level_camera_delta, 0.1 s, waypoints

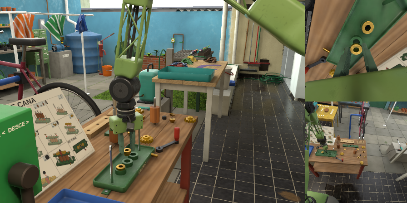R -92 457 879, 0 100 0, -87 0 -50, 31. Base. Camera 524, 0 29 96, 100 0 0

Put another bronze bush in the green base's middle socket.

R500503500500500500469 B500501500
